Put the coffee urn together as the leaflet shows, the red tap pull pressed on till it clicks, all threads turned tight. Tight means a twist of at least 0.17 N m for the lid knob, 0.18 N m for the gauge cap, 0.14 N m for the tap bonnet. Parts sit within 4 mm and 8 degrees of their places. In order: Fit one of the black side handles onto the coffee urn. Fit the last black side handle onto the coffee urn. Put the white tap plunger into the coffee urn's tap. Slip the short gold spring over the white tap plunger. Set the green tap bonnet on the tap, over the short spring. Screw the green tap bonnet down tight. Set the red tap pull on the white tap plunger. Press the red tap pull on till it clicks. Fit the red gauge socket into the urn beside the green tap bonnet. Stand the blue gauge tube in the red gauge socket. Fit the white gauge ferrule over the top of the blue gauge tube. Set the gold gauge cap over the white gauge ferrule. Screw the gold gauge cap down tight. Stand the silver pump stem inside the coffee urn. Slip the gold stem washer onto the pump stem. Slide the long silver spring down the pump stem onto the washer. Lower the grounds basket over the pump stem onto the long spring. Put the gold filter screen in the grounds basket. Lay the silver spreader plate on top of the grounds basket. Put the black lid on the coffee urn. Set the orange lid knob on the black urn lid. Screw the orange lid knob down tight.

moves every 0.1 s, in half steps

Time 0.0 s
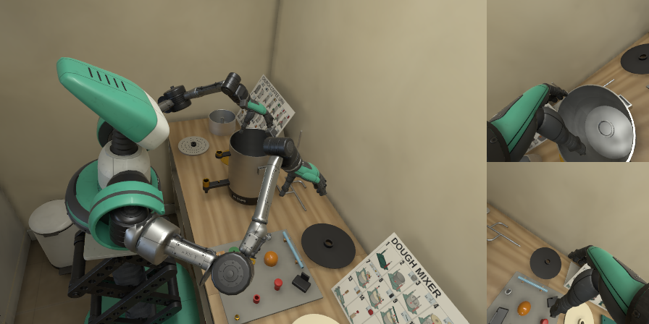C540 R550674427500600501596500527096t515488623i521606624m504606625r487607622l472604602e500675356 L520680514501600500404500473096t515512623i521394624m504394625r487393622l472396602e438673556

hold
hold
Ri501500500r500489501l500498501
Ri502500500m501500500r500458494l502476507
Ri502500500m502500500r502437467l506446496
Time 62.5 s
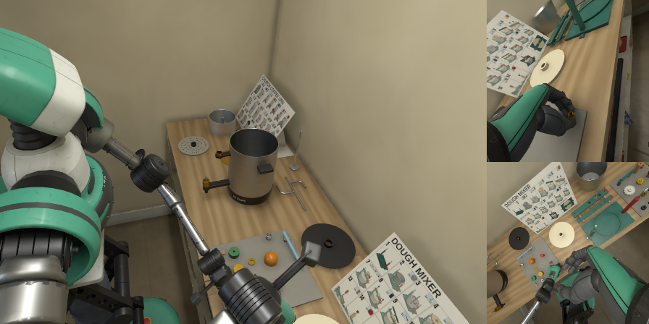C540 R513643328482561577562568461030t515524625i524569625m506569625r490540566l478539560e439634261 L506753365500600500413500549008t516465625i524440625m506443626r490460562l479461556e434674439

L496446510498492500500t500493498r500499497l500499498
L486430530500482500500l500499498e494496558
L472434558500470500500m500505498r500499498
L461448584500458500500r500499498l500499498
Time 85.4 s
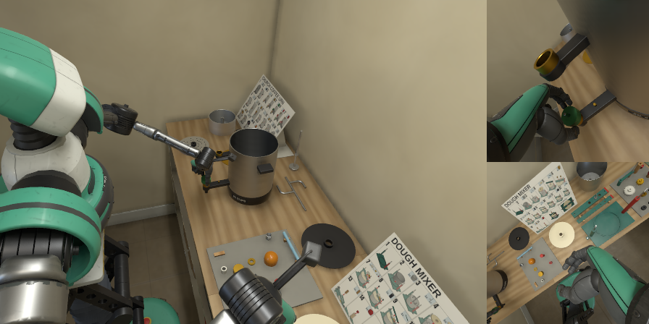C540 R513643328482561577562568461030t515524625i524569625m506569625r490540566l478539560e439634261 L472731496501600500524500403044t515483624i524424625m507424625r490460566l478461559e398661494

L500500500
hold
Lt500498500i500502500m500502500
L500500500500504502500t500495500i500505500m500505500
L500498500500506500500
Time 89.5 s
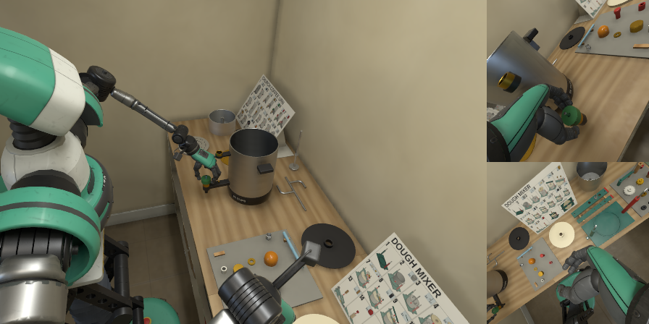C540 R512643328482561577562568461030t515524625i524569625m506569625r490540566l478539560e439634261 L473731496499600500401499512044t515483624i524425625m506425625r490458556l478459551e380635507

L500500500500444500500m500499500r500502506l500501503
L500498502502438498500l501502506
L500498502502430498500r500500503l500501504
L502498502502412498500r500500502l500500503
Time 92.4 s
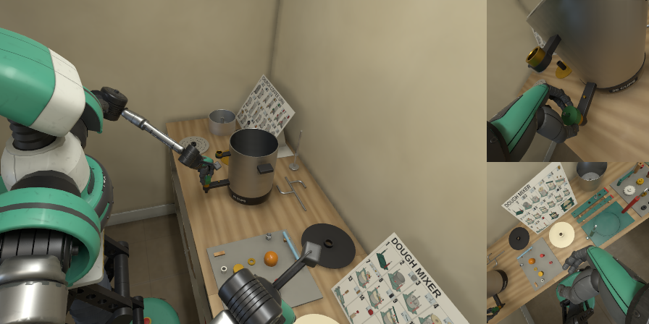C540 R512642328482561577562568461030t515524625i524569625m506569625r490540566l478539560e439634261 L472731496500600500455500411033t516479624i524430625m506431625r490460562l479460556e387649502

L502500502498618502500r500500497l501499498
L502500502498618502500i499507498m500507497l500500498
L500500502498604500500t500482496r500499497l500500498
L500500502498584498500e492464508
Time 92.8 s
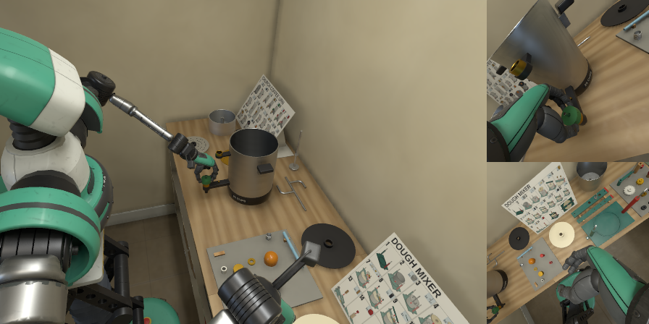C540 R512643328482561577562568461030t515524625i524569625m506569625r490540566l478539560e439634261 L472731496499600500405499468033t516478624i524430625m506431625r490460559l479459553e379638506

L500500502498568498500r500499498l500499498
L500500502498558500500
L500500500498552500500
L500500500500548500500r500498499
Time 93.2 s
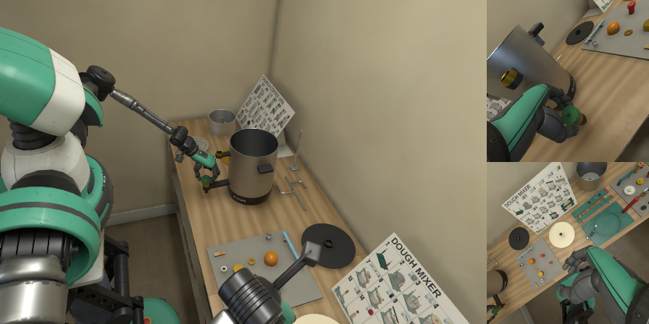C540 R513643328482561577562568461030t515524625i524569625m506569625r490540566l478539560e439634261 L472731496499600500400499510033t516478624i524430625m506430625r490459557l478459551e380634507

L500500500500548500500
L500500500500550500500
L500498500498554500500
L500498500498560498500
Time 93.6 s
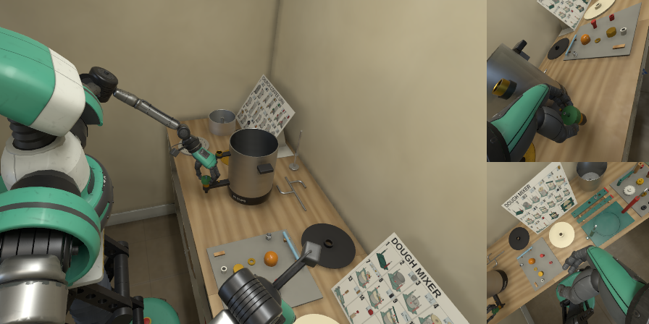C540 R513643328482561577562568461030t515524625i524569625m506569625r490540566l478539560e439634261 L472731496499600500409499542033t516478624i524430625m506430625r490457556l478458551e382636507

L502498498498546498500
L502498498500524498500
L502498498500506500500
hold
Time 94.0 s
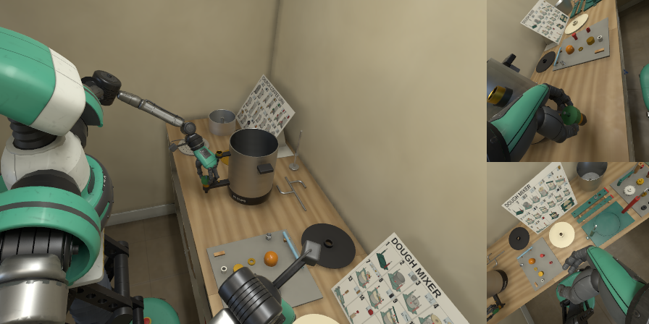C540 R513642328482561577562568461030t515524625i524569625m506569625r490540566l478539560e439634261 L472731496500600500420500560033t516478625i524430625m506430625r490457556l478458551e384638506

Lt499483496
Lt499489498i499505499m500505499
L500498500500496500500t500497500i500501500m500501500
L500498500500486500500t500501500i500499500m500499500
L500500500500466500500t500501500i500498500m500498500
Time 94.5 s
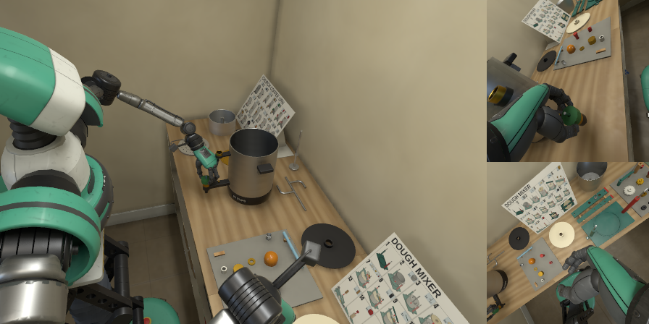C540 R512642328482561577562568461030t515524625i524569625m506569625r490540566l478539560e439634261 L472731496500600500419500558035t516479625i524429625m506430625r490457556l478458551e384638506

L500500500502450500500t500501500i500498500m500498500
L498500500502446500500t501502500i500497500m500497500
L500500500500450500500t501503500i500496500m500496500
L500500500500452500500i500498500r500500501l500500501
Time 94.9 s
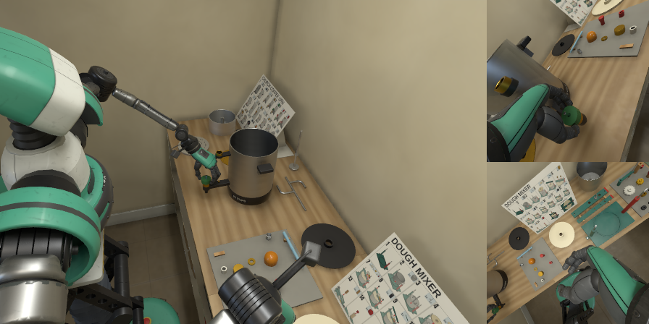C540 R512643328482561577562568461030t515524625i524569625m506569625r490540566l478539560e439634261 L472731496500600500403500526041t516482625i524425625m506426625r490457556l478458551e381635507

L500500500500452500500t499501500i500499500r500500503l500500503
L500500500500450500500r500501503l500501503
L500500502502444500500i500499500r500502506l501502505
L502498502502438498500m501499500r500501504l500501503
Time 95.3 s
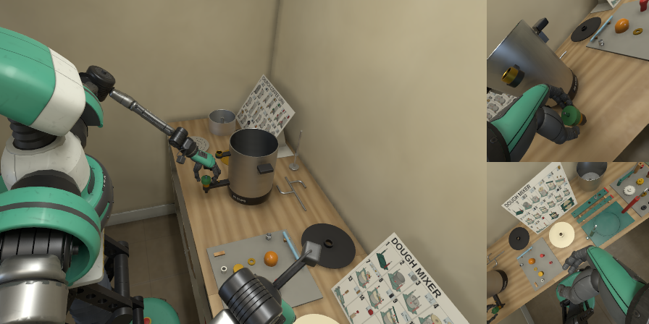C540 R513643328482561577562568461030t515524625i524569625m506569625r490540566l478539560e439634261 L472731495499600499400499497044t516483625i524424625m506424625r490458559l478459554e379635507

L502498502502426498500r499500504l500500503
L502498502502408498500r500500502l500500502
L502498500502392498500r500500502e536544490
L500498500502382498500
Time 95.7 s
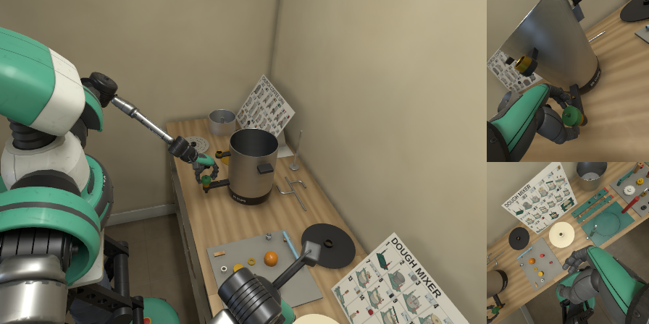C540 R512642328482561577562568461030t515524625i524569625m506569625r490540566l478539560e439634261 L472731496500600500422500437044t515483625i524424625m507423625r490459564l478460558e382641505

L500500500500380500500r500501501l501500501
L498500498500380500500r500501501
L498500498500388502500r500501501l500501501e574556466
L498500496500404502500l500501501
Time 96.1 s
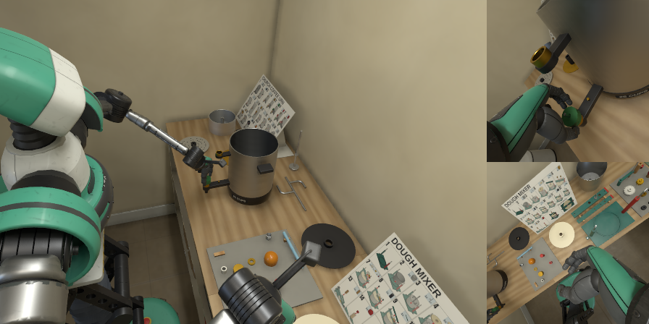C540 R513643328482561577562568461030t515524625i524569625m506569625r490540566l478539560e439634261 L472731496501600500483500402044t515483625i524424625m507423625r490460565l479460559e394653500

L500500498500430502500
L498502498500462502500
L498500500
L498500500500498502500
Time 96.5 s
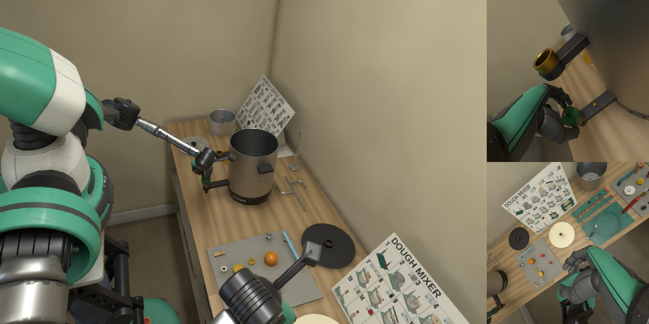C540 R513643328482561577562568461030t515524625i524569625m506569625r490540566l478539560e439634261 L472731496501600500524500403044t515483625i524424625m507423625r490460566l479461560e400657496

hold
Lt500497499i500502500m500502500
L502500500500504500500t500494499i500505500m500505500
L502500500500508500500
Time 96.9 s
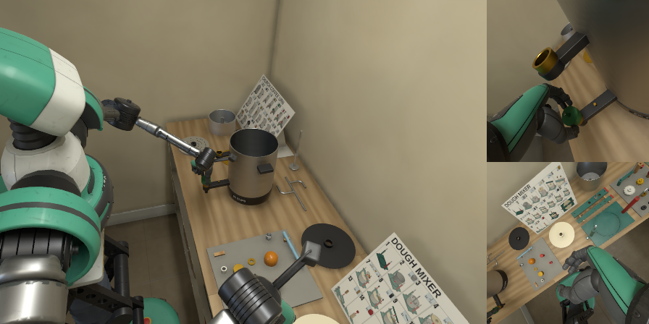C540 R513643328482561577562568461030t515524625i524569625m506569625r490540566l478539560e439634261 L472731496500600500523500403040t515480624i524426625m507426625r490460566l479461560e401657496

Lt500501500i500505500m500505500
L498498502500504500500t500502500i500505500m500505500
L498498502500504500500m500501500
L500500500500506500500t500494499i499502499m500502499l500500499
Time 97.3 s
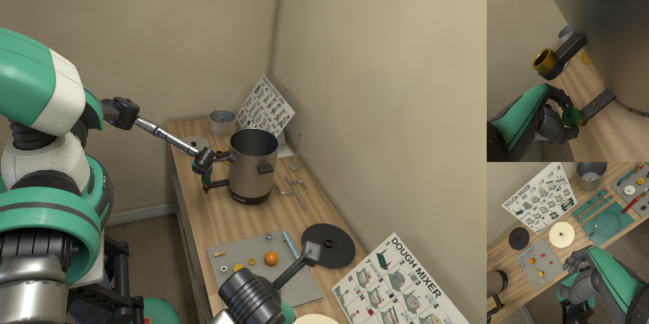C540 R513643328482561577562568461030t515524625i524569625m506569625r490540566l478539560e439634261 L472731496500600500520500402036t515482624i524431626m507430626r490460566l479461560e400657497

L500500498500526500500t501487498i499504499m499504498r500500498l501500498
L500500498500552500500t501484498i499506499m499506498r500500497l501500497
L500500500500582500500t500488498i499506499m500505498r500500497
L500500502500602500500i499507498m500506498r500500497l501500497
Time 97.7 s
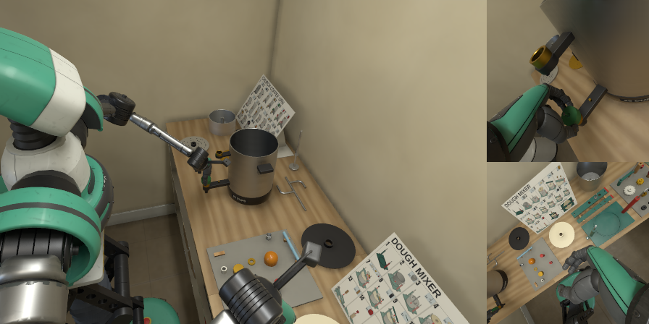C540 R513643328482561577562568461030t515524625i524569625m506569625r490540566l478539560e439634261 L472731496500600500487500401033t515478624i524430625m506430625r490460563l479461557e394653500

L500500502498614500500t500487497i499508498m500507498r500500497
L502500502498618500500t500485497i499508498m500508498r500500497l500500498
L500500502498616500500t500483496i499508498r500500497l500500498
L500500502498614500500l500500498
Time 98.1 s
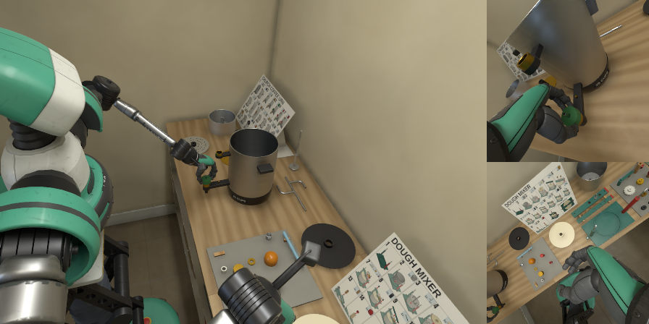C540 R512642328482561577562568461030t515524625i524569625m506569625r490540566l478539560e439634261 L472731496499600500420499440032t515479624i524431625m506431625r491460560l479461554e382641505

L500500502498598500500r500499498l500499498
L500500502500578498500e496466508
L500500500498562500500
L500500502498554500500i499509498r499499499l500499499
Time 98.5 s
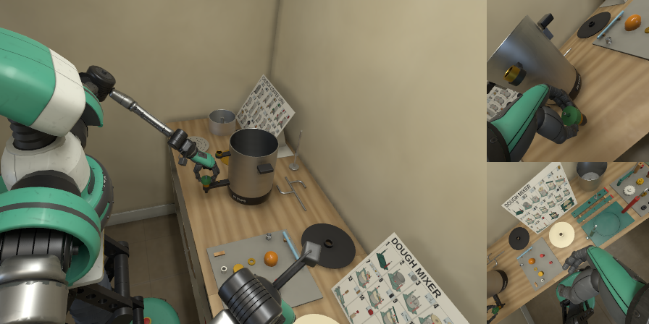C540 R512643328482561577562568461030t515524625i524569625m506569625r490540566l478539560e439635261 L472731495500600500400500494032t515478624i524431625m506431625r491460558l479460552e380634507

L500500502498550500500t500485497i499508498
L500500502500548500500t500489498i499507499m500506498l500499499
L500500500500548500500t500487498r500499499l500499499
L498500500500548500500t499484497i499509498m500507498
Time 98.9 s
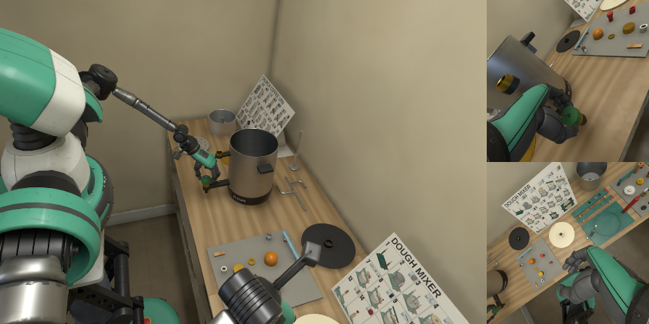C540 R513643328482561577562568461030t515524625i524569625m506569625r490540566l478539560e439634261 L473731496500600500403500526033t516478624i524430625m506431625r490459557l478459551e382633507

L500500500498552500500r500498499
L500500500498558500500m500508497
L500498500498546500500
L500498500500524500500
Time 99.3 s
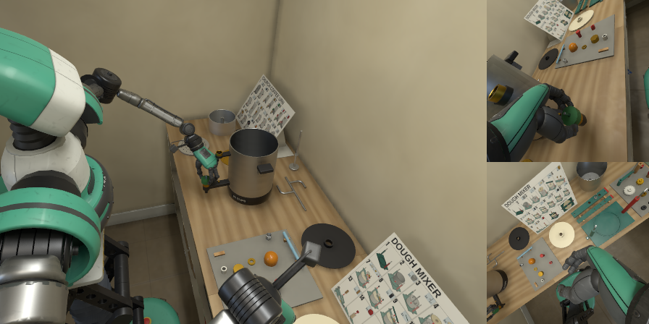C540 R513643328482561577562568461030t515524625i524569625m506569625r490540566l478539560e439634261 L473731496500600500418500557032t515478624i524431625m506431625r490457556l478458551e385637506

Lt500485497i499508498m500507498
Lt499489498i499506499m500505499
hold
Lt500493499i499504499m500504499
L500500500500496500500t500498500i500501500m500501500
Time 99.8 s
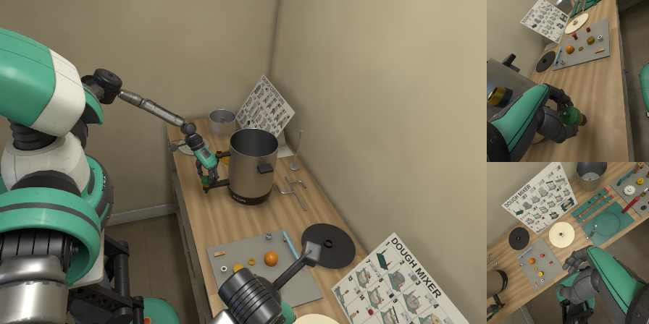C540 R512643328482561577562568461030t515524625i524569625m506569625r490540566l478539560e440634261 L473731496500600500420500560033t515479624i524430626m506430625r490457556l478458551e385637506

L500500500500486500500t500501500i500499500m500500499
L498500502500466500500t500501500m500499500
L498502502500450500500t500501500i500498500m500498500
L498502502500448500500t500502500i500498500m500497500
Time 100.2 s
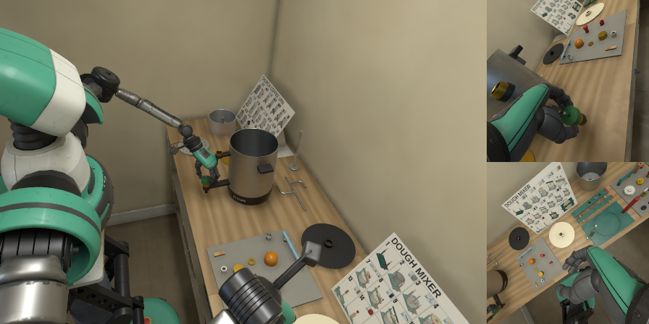C540 R513643328482561577562568461030t515524625i524569625m506569625r490540566l478539560e440634261 L472731496500600500409500542037t515480625i524428626m506428626r490457556l478458551e383635507

L500500500500452500500t500504500i500495500m500495500r500501502l500501501
L500500500500454500500t500502500r500503503l501503503
L502498498500454500500i499498500r500501505l501502505
L500500500502450500500r500501503
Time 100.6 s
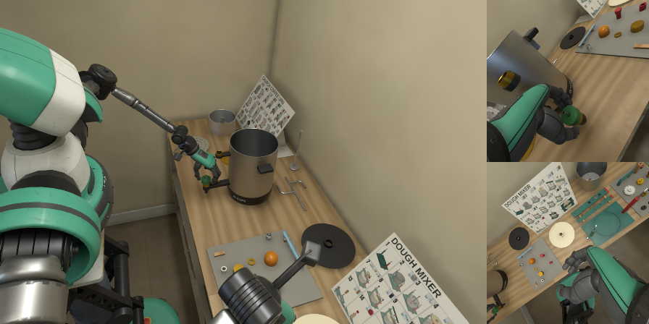C540 R513643328482561577562568461030t515524625i524569625m506569625r490540566l478539560e440634261 L472731496500600500401500515044t515483625i524423626m506424626r490459558l479461553e381633507

L500498500502444500500r500500502l500500502e484522494
L502498502502438498500r500500502l500500502
L500500502502424498500r500500502
L502498502502404498500r500500502
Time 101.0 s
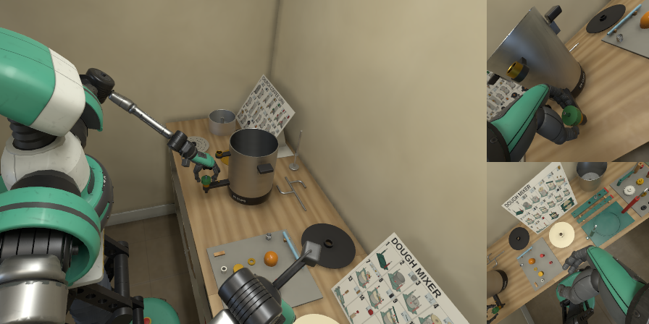C540 R512642328482561577562568461030t515524625i524569625m506569625r490540566l478539560e439634261 L472731496500600500405500470044t515483625i523424626m506423626r490459562l478461557e379637506

L502500500500388498500r500500502l500500502
L502498500502380498500r500500502
L500500498502380500500r500500502
L498500498502380502500l501500501e572568466
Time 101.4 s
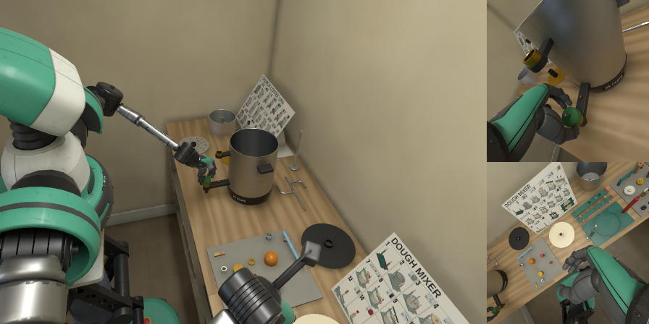C540 R512643328482561577562568461030t515524625i524569625m506569625r490540566l478539560e439634261 L472731496501600500446500416044t515483625i523424626m506423626r490459564l478461559e386649502

L498500498500388502500r500501501
L500498498500404502500e568542468
L500500496500432502500
L500500498502464502500
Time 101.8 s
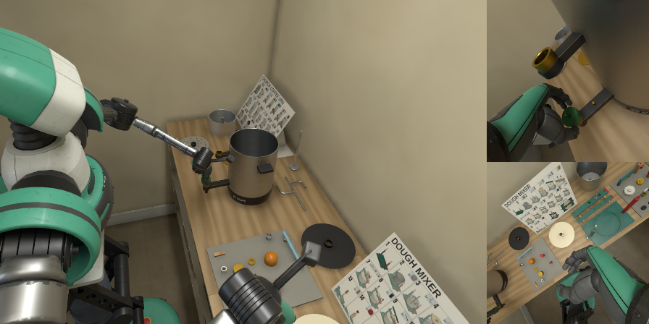C540 R513643328482561577562568461030t515524625i524569625m506569625r490540566l478539560e439635261 L472731496501600500519500402044t515483625i523424626m506423626r490460566l479461559e399658496

hold
hold
hold
L500500500498504500500t500497500i500503500m500503500
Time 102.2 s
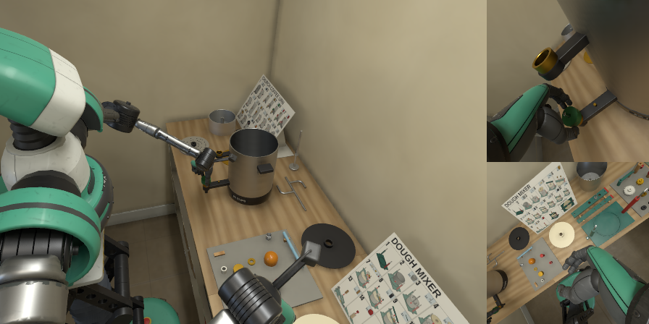C540 R512642328482561577562568461030t515524625i524569625m506569625r490540566l478539560e440634261 L472731496500600501524501403044t515483625i523424626m506423626r490460566l479461559e400659495

L500500500498508500500t500494500i500506500m500506500
L500500500500508500500i500506500
Lt500499500i500506500m500506500
L500500500500504500500i500502500m500506500
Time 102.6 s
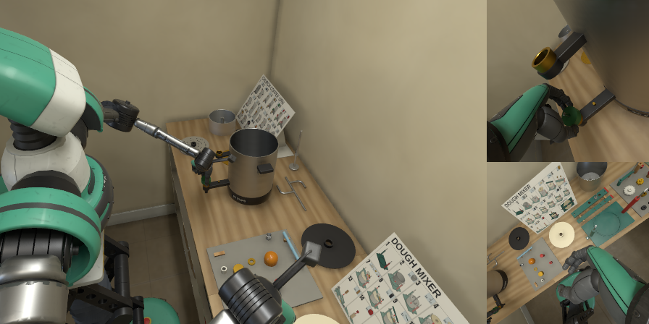C540 R513643328482561577562568461030t515524625i524569625m506569625r490540566l478539560e440634261 L472731496500600500520500402036t515480625i523429626m506429626r490460566l479461559e399659496

L500500500500510500500t500497499i500502499m500501499
L500500500500532500500t501489498i500505499m500502499r500500499l500500499
L500500500500558500500t501483496i499508498m500505497r500500497l500500497
L500500502500586500500t501486497m500506498l501500497
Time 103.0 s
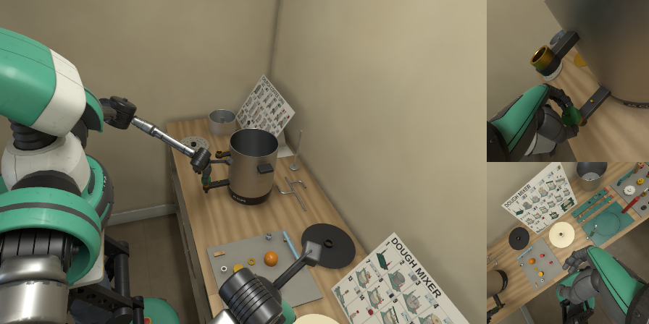C540 R513643328482561577562568461030t515524625i524569625m506569625r490540566l478539560e440635261 L472731496500600500500500400033t515479624i524430626m506430625r490460564l479461558e395656498

L500500502498604500500t501485497r500500497e438438536
L500500502498614500500t501483497i499509498m500507498r500500497l501499498
L502500502498616500500t501481496l500500498
L502500502500616500500r500500497l500500498
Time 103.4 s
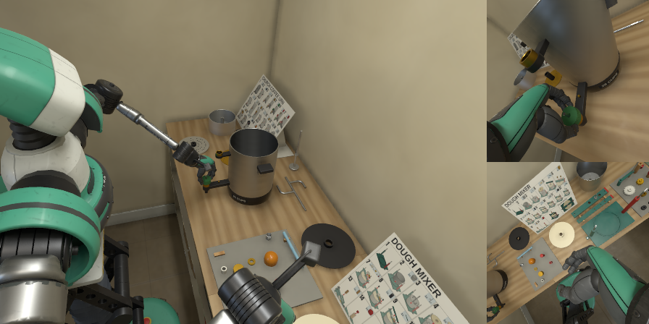C540 R512642328482561577562568461030t515524625i524569625m506569625r490540566l478539560e439634261 L472731496500600500432500427033t515479624i524431625m506431625r490460561l479461555e383644504

L500500502500612500500i499509498l500500498
L500500502498594500500r500499497l500499498
L500500502498574500500
L500500502498562500500e508476506
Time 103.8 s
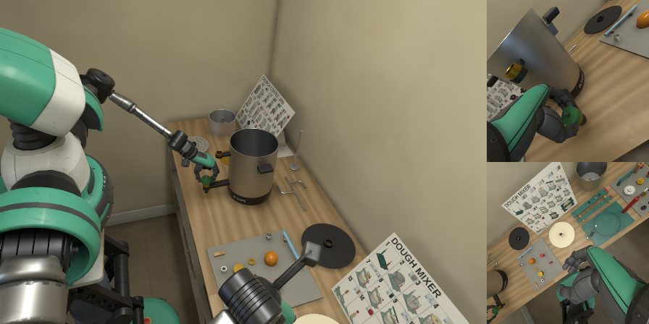C540 R513643328482561577562568461030t515524625i524569625m506569625r490540566l478539560e439634261 L472731496499600500402499479032t515478624i524430626m506431625r491460558l479460553e379636506

L500500502498554500500r499499499l500499499
L500500502498548500500
L500500502498546500500
L500500502500548500500t500482496r500499499l500499499
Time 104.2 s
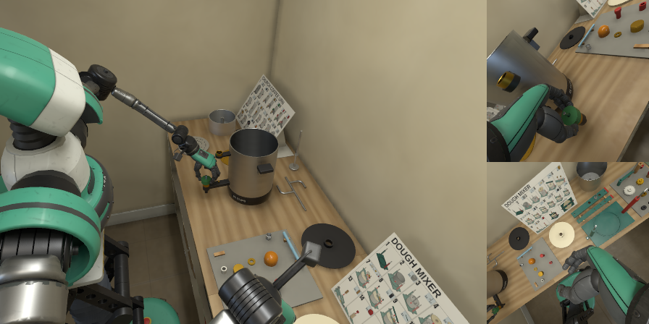C540 R513643328482561577562568461030t515524625i524569625m506569625r490540566l478539560e439634261 L473731496499600500402500519032t515478624i524430626m506430625r490459557l478459552e381634507

L500500502500550500500
L500500500498554500500
L500498500498558500500
L500498500498542498500
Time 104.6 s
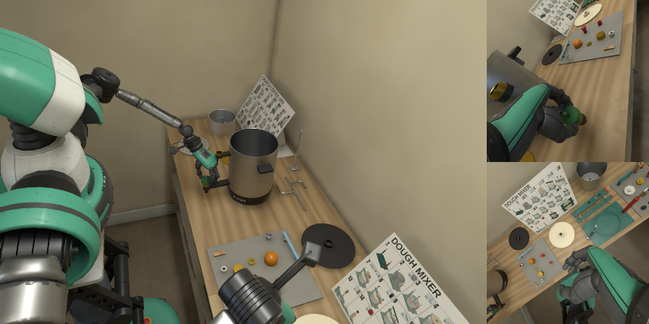C540 R513643328482561577562568461030t515524625i524569625m506569625r490540566l478539560e439634261 L472731496500600500415499553032t515478624i524430626m506430625r490458556l478458551e384636506

hold
hold
hold
L500498500500498500500t500490498i499506499m500505499
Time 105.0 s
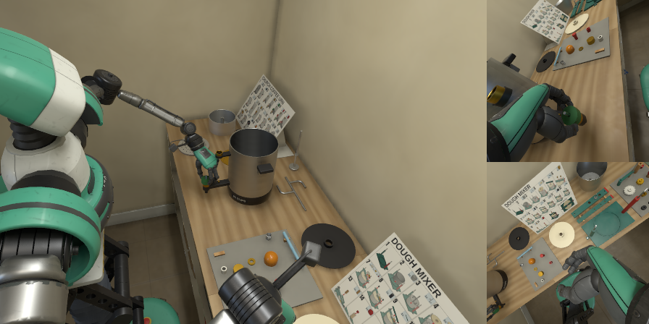C540 R513643328482561577562568461030t515524625i524569625m506569625r490540566l478539560e439634261 L472731496500600500420500559032t515478624i524430626m507430625r490458556l478458551e385637506

L500500500500490500500t500499500i500501500m500501500
L500500500500470500500t500501500i500499500m500499500
L500500502500452502500t500501500i500498500m500498500
L498500502500446502500t500501500i500498500m500498500
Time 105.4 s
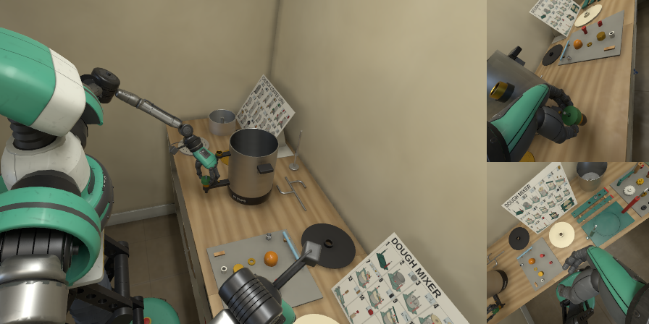C540 R513643328482561577562568461030t515524625i524569625m506569625r490540566l478539560e439634261 L473731496500600500410500544037t515480625i524428626m507428626r490458556l478458551e383636507

L498500500502450500500t501502500i500498500m500498500
L500500500502454500500t500504500i500495500m500496500r500501502l500501501
L500500498500454500500t500503500r500502506l501502505
L500500500500452500500i500498500r500501506l500501503
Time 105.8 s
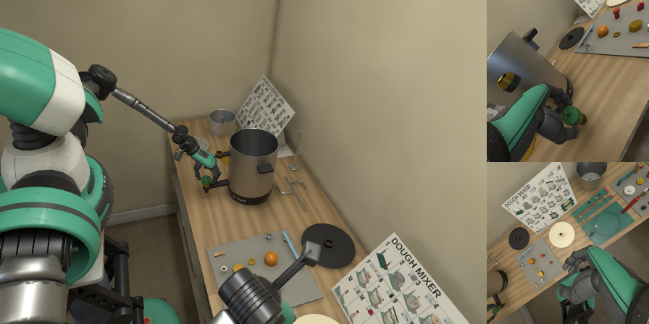C540 R513643328482561577562568461030t515524625i524569625m506569625r490540566l478539560e439634261 L472731496499600500401499513044t515483625i524423626m507424626r490459559l478459553e381634507

L500500500500446500500l501501505
L502498502502442498500r500500502l500501504
L502500502502434498500r500500502
L502500502502416498500r500500502
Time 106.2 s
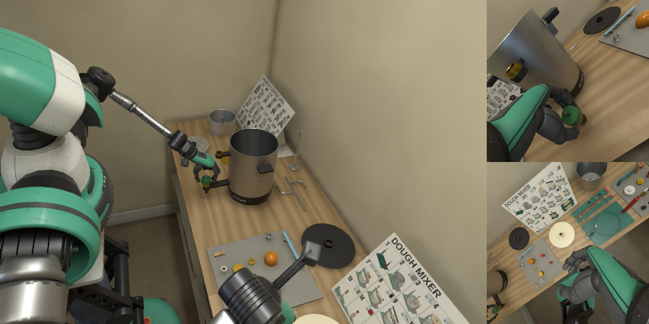C540 R512643328482561577562568461030t515524625i524569625m506569625r490540566l478539560e439634261 L472731496499600500403499474045t515483625i524423626m507424626r490460563l478461558e380636506

L502498500502394498500r500500502l501500501
L500498500502382498500r500500502l501500501
L500498498502380498500
L498500500500380500500e572562472
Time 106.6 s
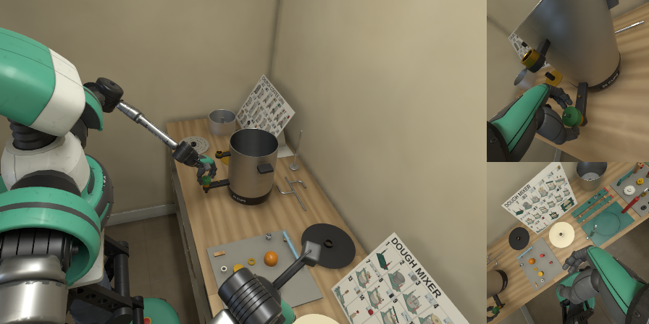C540 R512643328482561577562568461030t515524625i524569625m506569625r490540566l478539560e439634261 L472731496501600500439500421045t515483625i524423626m507424626r490460565l479461559e387646504

L498500498500384502500
L500500498500398502500
L500500496500418502500
L498500498500452502500
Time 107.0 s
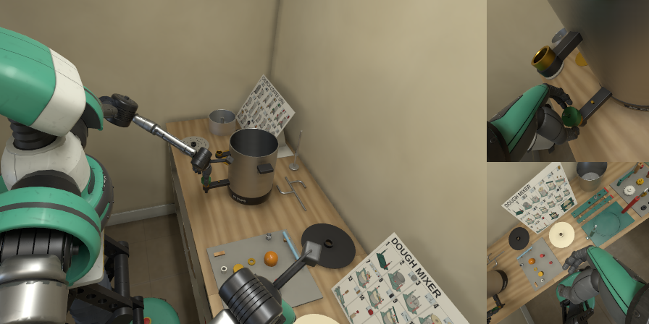C540 R513643328482561577562568461030t515524625i524569625m506569625r490540566l478539560e439634261 L472731496501600500516500401045t515483625i524423626m507424626r490460566l479461559e399656497

L498500498500480502500
hold
hold
hold
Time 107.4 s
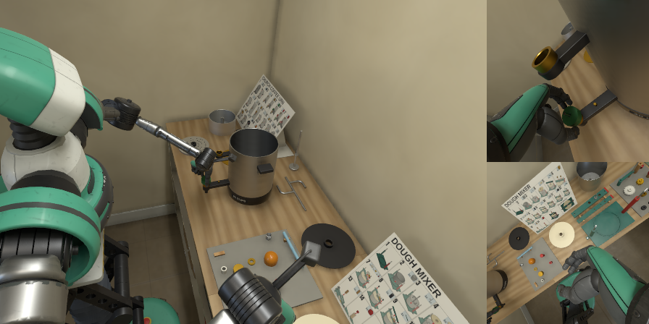C540 R512643328482561577562568461030t515524625i524569625m506569625r490540566l478539560e439634261 L472731496500600500525500403045t515483625i524423626m507424626r490460566l479461559e401657496

L502500500500506500500t500494500i500507500m500506500
L502500500500508500500
L502500502500508500500t500495500i500508500m500506500
Lt500500499i499508500
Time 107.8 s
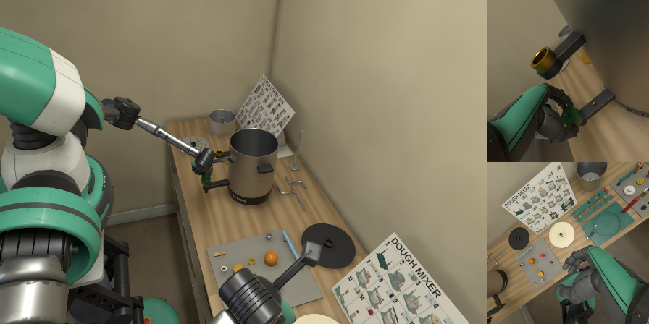C540 R513643328482561577562568461030t515524625i524569625m506569625r490540566l478539560e439634261 L472731496500600500521500402036t515480625i524429626m507428626r490460566l479461559e400657496

L500500500500504500500t500495499i499504499m500503499
L500500500500508500500t501487498i499505498m500505498r500500498l500500498
L500500498500532500500t501485498i499506498r500500497
L500500500500558500500r500500497l501500497
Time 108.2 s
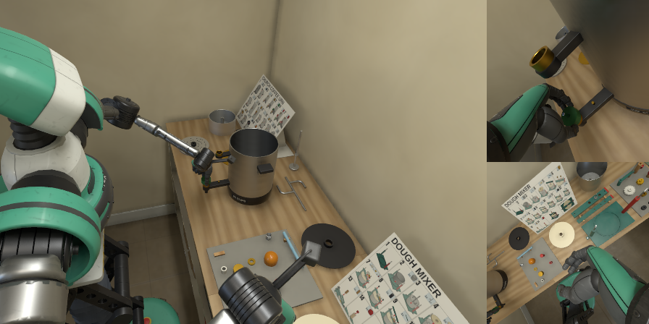C540 R513643328482561577562568461030t515524625i524569625m506569625r490540566l478539560e439634261 L472732496500600500516500401033t515479624i524431626m507430625r490460565l479461558e399656497

L500500502500586500500t501487497m499505498r500500497e448452534
L500500502500606500500t501487497i499507498r500500497l501499498
L500500502498616500500t501486497m500506498r500500497l500500498
L500500502498618500500t500483496i499508498m500506498r500500497l500500498
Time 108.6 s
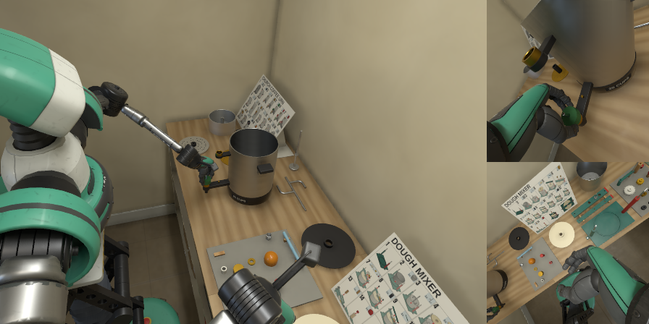C540 R512643328482561577562568461030t515524625i524569625m506569625r490540566l478539560e440635261 L472732496500600500456500410033t515479624i524431626m506431625r490460561l479460555e387646504

L500500502498616500500t500482496i499509498m500507498l500500498
L500500502498612500500r500499497l500499498
L500500502498594500500l500499498
L500500502498574500500e496472506
